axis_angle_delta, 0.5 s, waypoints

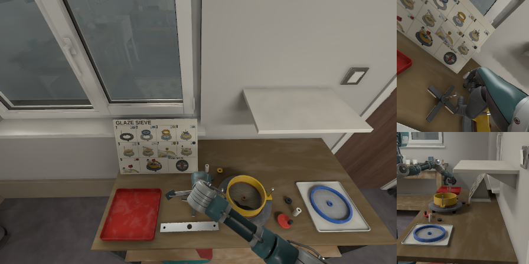R 475 -15 133, 7 -1 -100, 100 -1 7, 16, tips 17 25 106, 17 68 108, 6 43 72, -10 41 62, -21 39 57. Base. Camera 134 -6 821, 70 -3 -71, -4 -100 0

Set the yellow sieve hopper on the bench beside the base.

position: 0.0 0.0 0.2; rotation: -0.58 0.81 -0.10 0.1; gripper: 2.9; thumb: 0.0 -1.2 1.3; index: 0.0 1.6 1.4; middle: -0.1 0.6 2.4; ring: 0.0 -0.1 0.3; little: 0.0 0.0 0.2
base: 0.0 0.0 0.0
